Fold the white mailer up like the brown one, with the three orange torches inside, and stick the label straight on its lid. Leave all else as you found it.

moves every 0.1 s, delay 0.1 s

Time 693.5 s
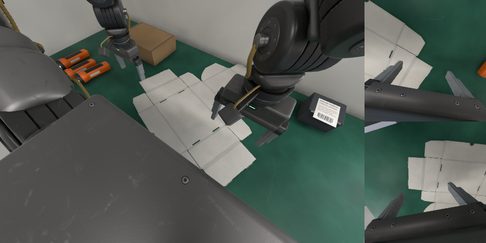C558 R534577293500600500420500560110e589491268 L447602373500600500420500560110e398508345 E537559

hold
E490500
E465498
E430497
E400495
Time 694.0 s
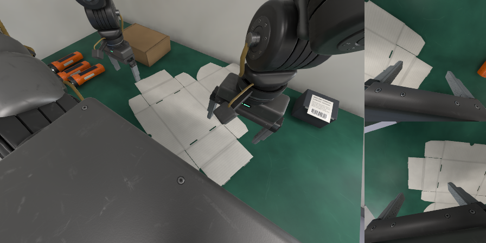C558 R527577296500600500414500551110e585491278 L433602366500600500414500551110e387508333 E531559

E384494
E388495
E412496
hold
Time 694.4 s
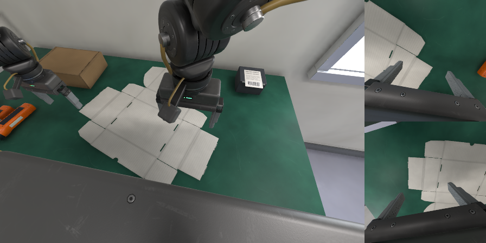C557 R501577301500600500401500512110e561492307 L386602328500600500401500512110e358508279 E508558

hold
hold
hold
hold
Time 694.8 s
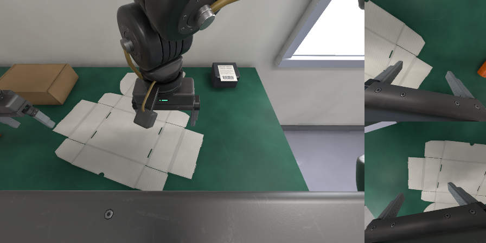C557 R492577300500600500400500499110e551492314 L375602312500600500400500499110e353508260 E500557

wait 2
R500499500 L500499500
R500497500 L500497500
R500493500e500493500 L500493500e500493500
R501489500e500488501 L500488500e500488501
R501484500e500483501 L501484500e500483501
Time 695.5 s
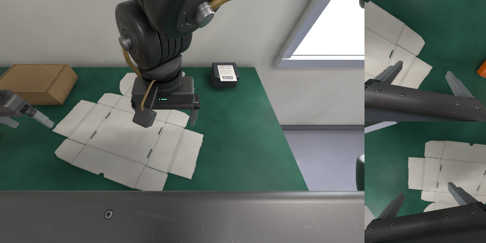C557 R492577300500600500400500499110e551491314 L375601312500600500400500499110e353508259 E500557

R501481499e500481501 L501481500e500481500
R500476500e500477499 L500477500e500477499
R500473500e501474499 L500472500e501475498
R500473500e501475498 L500472499e501475498
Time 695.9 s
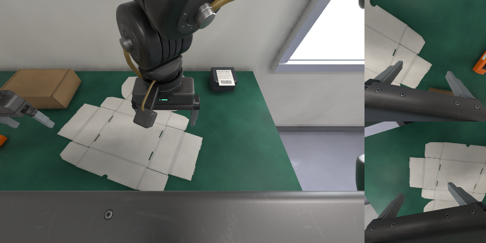C557 R492577300500600500400500499110e551491314 L375602312500600500400500499110e353508259 E500557

R500475499e500476499 L501474500e501476499
R500476499e500477500 L500476500e500477500
R500477500e500477500 L500477500e500477500
R500478500e500478501 L500479500e500478500
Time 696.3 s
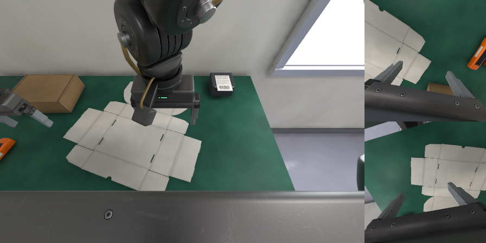C557 R492576300500600500400500499110e552491314 L375600312500600500400500499110e353507259 E500557

R500478500e500478500 L500479499e500478500
R500478500e500478500 L500478500e500478500
R501479500e500478500 L500478500e500478500
R501478500e500478500 L500477500e500478500
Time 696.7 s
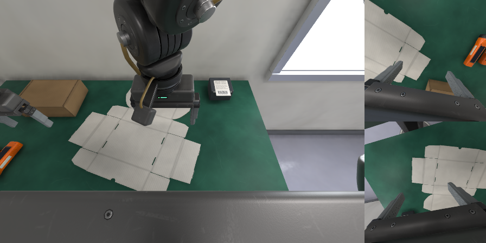C557 R492575300500600500400500499110e552489314 L375600312500600500400500499110e353506259 E500557

R500477500e500478500 L500477500e500478500
R500477500e500478500 L501477500e500478500
R500478499e500478500 L501478500e500478500
R501479500e500478500 L500479500e500478500
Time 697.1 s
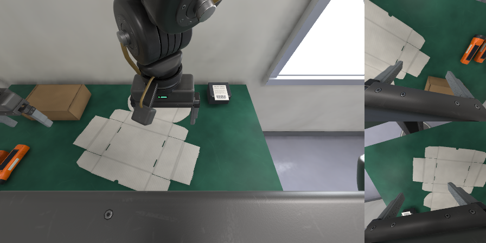C557 R492575300500600500400500499110e552490314 L375600312500600500400500499110e353507259 E500557

R500479500e500478500 L500479500e500478500
R500479500e500478501 L500478500e500478500
R500477500e500478500 L500477500e500477500
R501477500e500477500 L500477500e500477500
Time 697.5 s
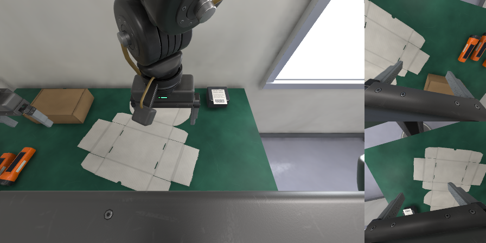C557 R492576300500600500400500499110e552490313 L375600312500600500400500499110e353507259 E500557

R500477500e500477500 L500478499e500478500
R500478499e500478500 L501477499e500478500
R500478500e500479500 L501478500e500478500
R501479500e500479501 L500479500e500479501
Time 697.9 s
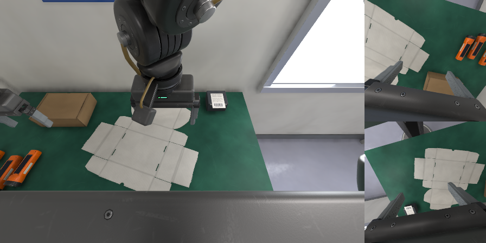C557 R492575300500600500400500499110e552490314 L375600312500600500400500499110e353507259 E500557

R501477500e500477500 L500477500e500478500
R500477500e500477500 L500477500e500477500
R500477500e500477500 L500477500e500477500
R500478499e500478501 L500478499e500478501
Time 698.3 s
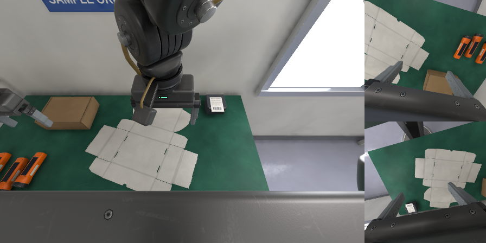C557 R492575300500600500400500499110e552489314 L375600312500600500400500499110e353506259 E500557

R500477500e500477500 L501476500e500477500
R500478500e500478500 L501478500e500477500
R501478500e500478500 L500478500e500478500
R501478499e500478501 L500478500e500478500
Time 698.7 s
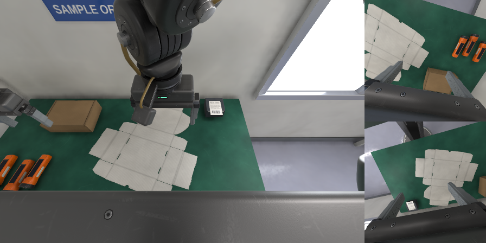C557 R492576300500600500400500499110e552490314 L375600312500600500400500499110e353506259 E500557

R500480500e499479501 L500479500e499479501
R500484500e498481502 L500483500e499480502
R500488500e499485502 L500488500e499485502
R500492500e500491501 L500493500e500491501
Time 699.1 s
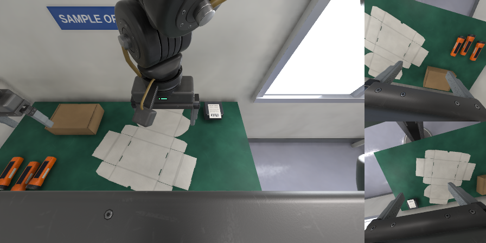C557 R492577300500600500400500499110e551491314 L375601312500600500400500499110e353508259 E500557

L501497500
hold
hold
hold
hold
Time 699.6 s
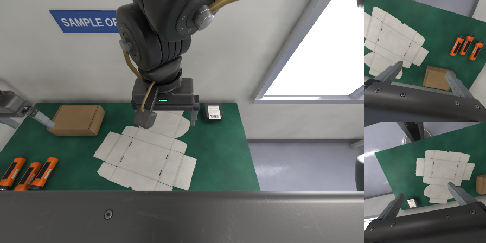C557 R492577300500600500400500499110e551492314 L375602312500600500400500499110e353508260 E500557

B499500495
L500499500 B498500487
B497500477
R502499500 B496500469
L502499501 B494500460
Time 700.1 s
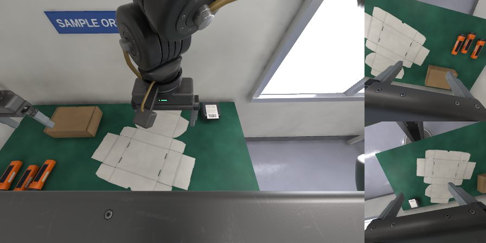C557 R492577300500600500400500499110e553492313 L375602312500600500400500499110e354508261 E500557

L502499501 B493500452
R502500499 B492500445
L501499500 B491501438
B490501432
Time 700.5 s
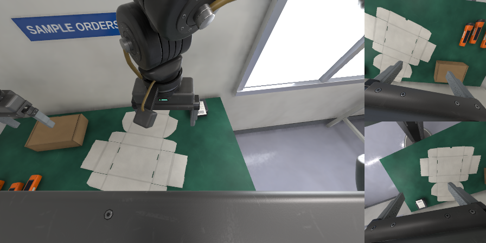C557 R492577300500600500400500499110e554492312 L375602312500600500400500499110e354508263 E500557

L502499500 B490501427
B489501423
B488501418
B488501415
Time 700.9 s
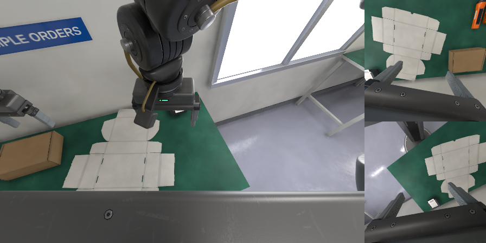C557 R492577300500600500400500499110e552492314 L375602312500600500400500499110e354508260 E500557

R501499499 B488501414
B487501413
B487501413
B487501412
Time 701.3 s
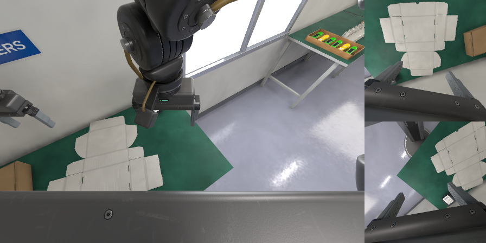C557 R492577300500600500400500499110e554491312 L375602312500600500400500499110e355508264 E500557

B488501414
B488501418
B489501423
B490501427
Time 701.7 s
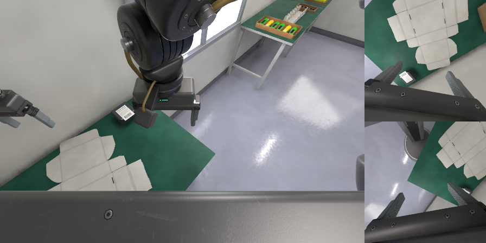C557 R492577300500600500400500499110e554491312 L375602312500600500400500499110e354508263 E500557

B490501431
B491501438
B492501444
B493501452
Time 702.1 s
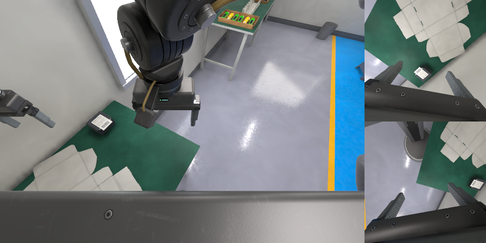C557 R492577300500600500400500499110e553491313 L375602312500600500400500499110e354508263 E500557

L499500500 B494501459
R499500500 L499500499 B496501469
B497501477
L499500499 B498501486
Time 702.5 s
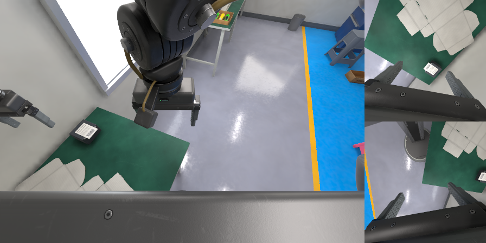C557 R492577300500600500400500499110e552491314 L375602312500600500400500499110e353508261 E500557

R499500500 L498500499
L499500499 B495500499
B488500500
B479500500
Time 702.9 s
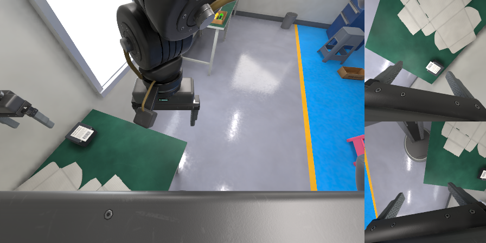C557 R492577300500600500400500499110e552491312 L375602312500600500400500499110e353508258 E500557

B471500501
B462500503
B455500504
B448500503
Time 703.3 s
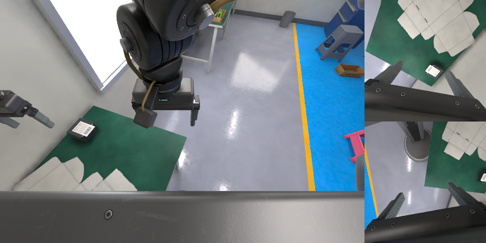C557 R492577300500600500400500499110e551491311 L375602312500600500400500499110e353508256 E500557

B442500502
B436500502
B433500502
B429500501
